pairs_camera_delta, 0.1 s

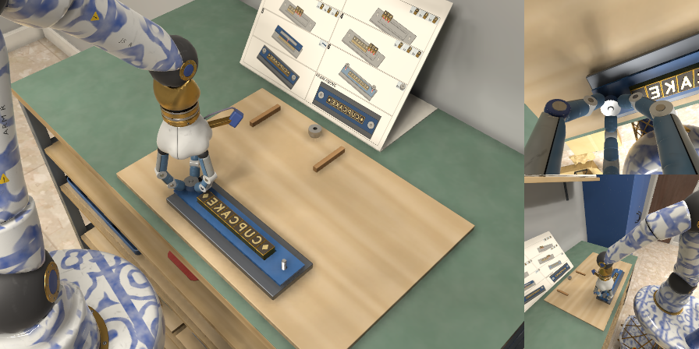R -124 11 994, 2 70 72, -15 71 -69, 21, tips 0 -19 146, 14 9 145, -18 9 146. Base. Camera 778, -2 -69 -72

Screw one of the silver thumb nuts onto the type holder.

position x=+1 y=+0 z=+0 rotation rx=+0.6 ry=+18.4 rz=+19.1 grip=-15 thumb thumb_x=+0 thumb_y=+9 thumb_z=-3 index index_x=-8 index_y=-6 index_z=-5 middle middle_x=+11 middle_y=-7 middle_z=-5
